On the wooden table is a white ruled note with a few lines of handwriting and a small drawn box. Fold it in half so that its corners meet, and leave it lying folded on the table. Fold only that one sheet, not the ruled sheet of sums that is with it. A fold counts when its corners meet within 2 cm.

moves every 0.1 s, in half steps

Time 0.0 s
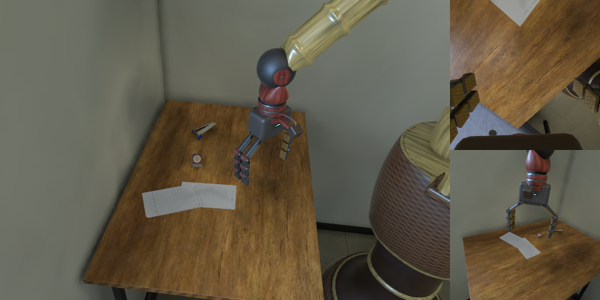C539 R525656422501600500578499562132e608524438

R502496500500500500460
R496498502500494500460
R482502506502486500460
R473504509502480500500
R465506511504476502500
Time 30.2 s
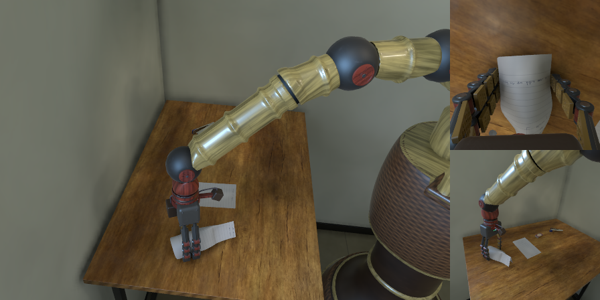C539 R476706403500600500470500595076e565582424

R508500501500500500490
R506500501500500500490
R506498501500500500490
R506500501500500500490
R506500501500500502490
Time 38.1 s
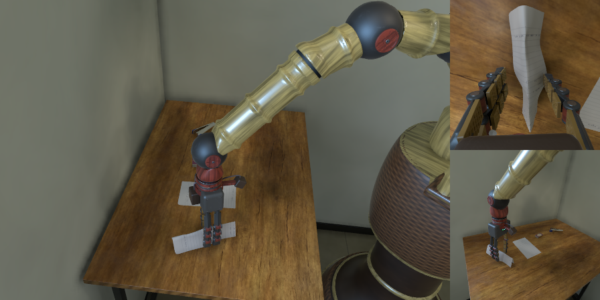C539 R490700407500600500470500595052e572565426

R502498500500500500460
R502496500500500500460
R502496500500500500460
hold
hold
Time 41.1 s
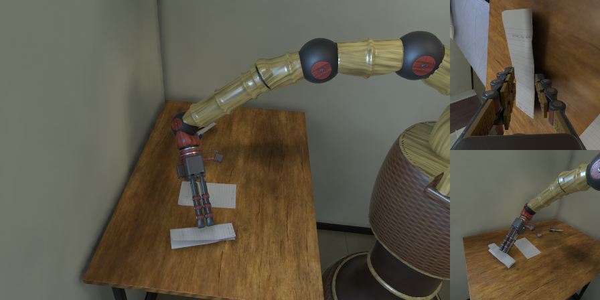C539 R487700418523564427480576561030e559597459

R491476535508500503500
R495464529519500506484
R500460520527500509500
R508470517531500511500
R512480517535500511500
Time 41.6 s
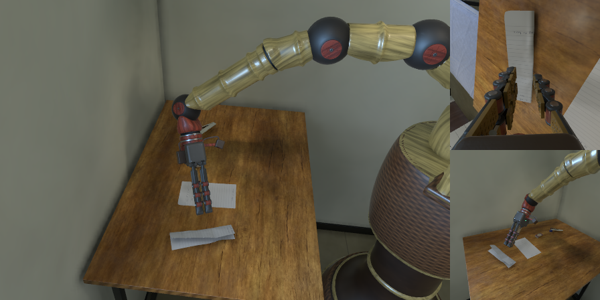C539 R486694424519577439477564573025e562584458

R512482517535500511500
R510484515535500511500
R512486515535500511500
R512488515535500511500
R512490517535500511500
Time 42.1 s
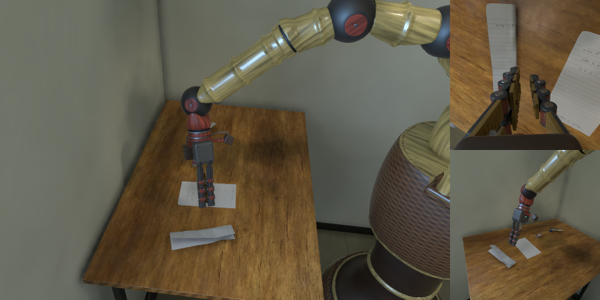C539 R488692429509594468472534590014e568567451

R512494517535500511500
R510496517535500511500
R512500515535500509500
R510502517535500509500
R507500511527498507500
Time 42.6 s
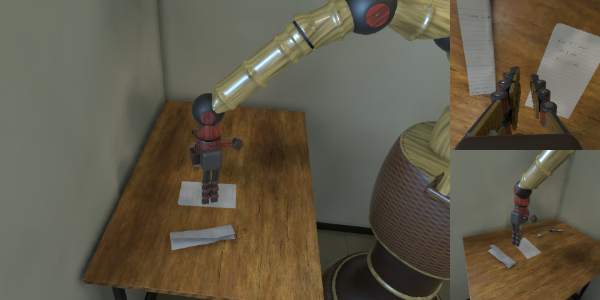C539 R490692434501600497470503595014e574559443

hold
hold
hold
R517506484500504500500
R531516467500508500500
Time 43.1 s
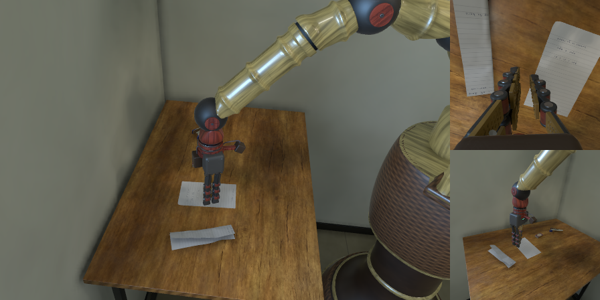C539 R492694432500600500471500596014e574558440

R538520458500508500500
R534518458500508500500
R534520460500508500500
R533522465500506500500
R522528478
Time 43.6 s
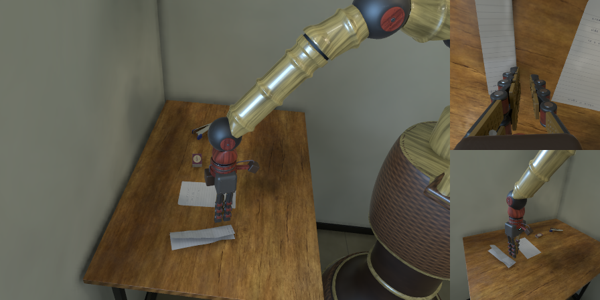C539 R500700422500600501477499597014e576558434

R509534491
R504536500
R500528500
R502514500
R506506499500502500500
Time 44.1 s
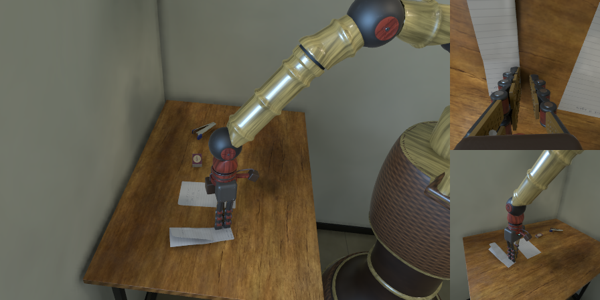C539 R500706422500600500477500597014e574562434

R506490501
R504474500
R487460495
R467458491
R440476486
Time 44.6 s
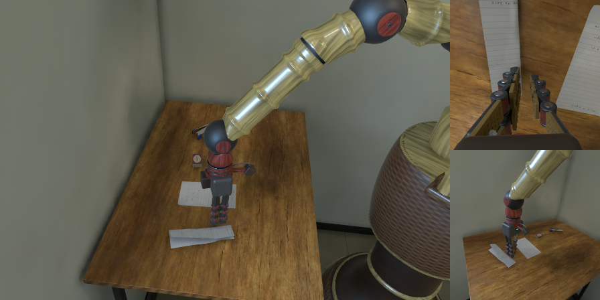C539 R497700421500600500478500598014e575560433

R424496483
R440518486
R469530493
R496532496
R502522500
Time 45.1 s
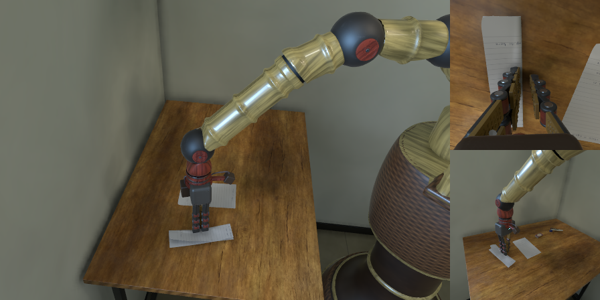C539 R484706418501600500478500598014e568572432

R504512500
R504506502
R504490502
R502474500
R485460495
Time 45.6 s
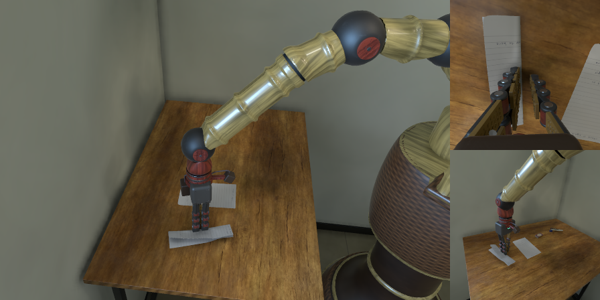C539 R484704418500600500478500598014e568572432

R467458491
R440474486
R426496483
R442520486
R471532493
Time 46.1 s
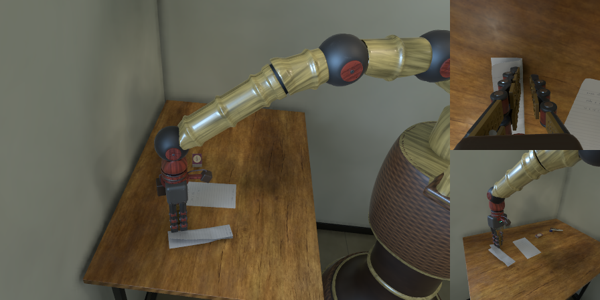C539 R469702415501600501478500598014e562583430

R494532499
R502524500
R504514502
R506508501
hold
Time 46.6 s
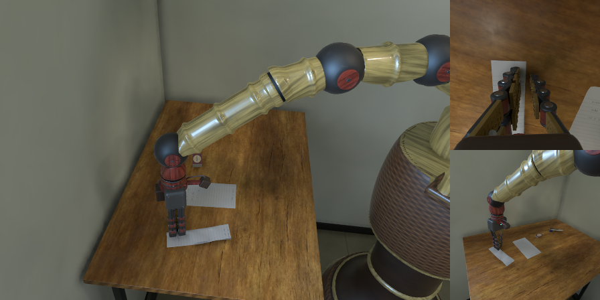C539 R468706414500600500478500598014e561588430

hold
R506490501
R506472501500500500540
R506446499500500502540
R512426501500500502540
R520410502500500500540
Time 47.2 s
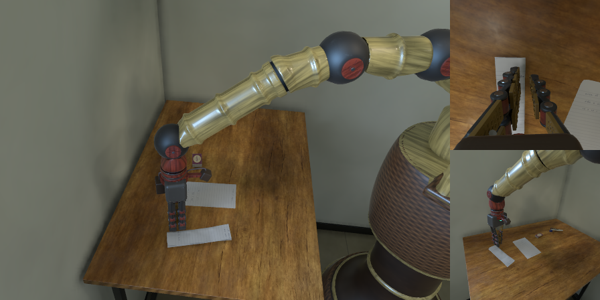C539 R468700414499600500478500598014e563580431

R528408503500500498540
R533412505500500500540
R537420504500500500540
R535434505502500498540
R528450503502500498540
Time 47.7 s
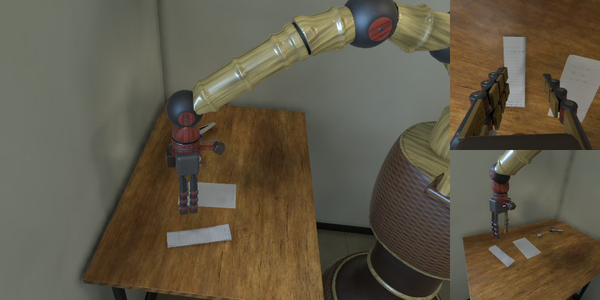C539 R477677416499600500478500598055e572561432

R518474500500500498540
R508490499500500498540
R502498500500500498540
R502498500500500500540
R504494500500500500540
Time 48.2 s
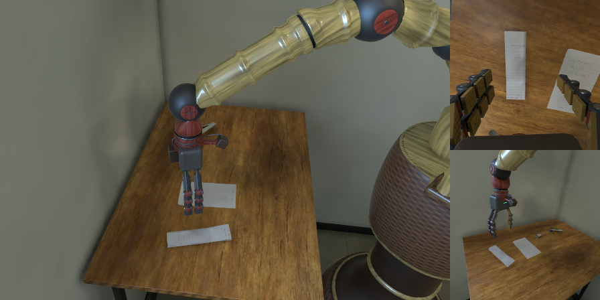C539 R478674416500600500478500598099e573558432

R504494500500500500532
hold
hold
hold
hold
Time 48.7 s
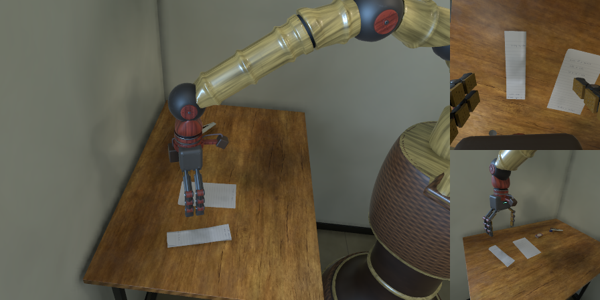C539 R478674416500600500478500598131e573559432

hold
hold
hold
hold
hold
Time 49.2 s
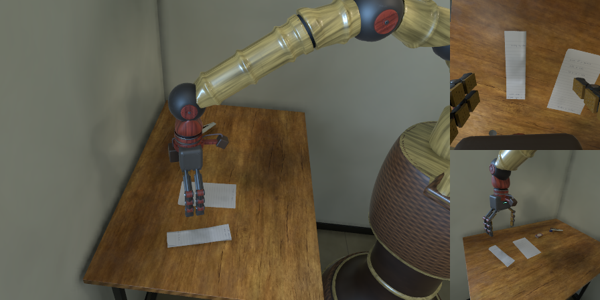C539 R478674416500600500478500598131e573559432

hold
hold
hold
hold
hold
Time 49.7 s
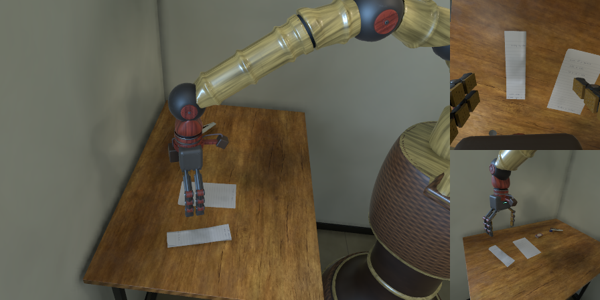C539 R478674416500600500478500598131e573559432

done
